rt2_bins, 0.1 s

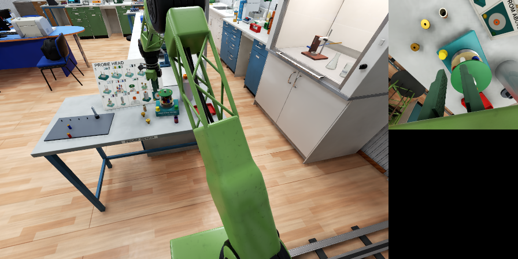R 933 201 167, 0 0 -100, 94 -35 0, 24. Base. Camera 20 176 679, 71 -16 -69, -22 -97 0

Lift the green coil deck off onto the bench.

0 130 118 128 128 128 128 195 128 128 128
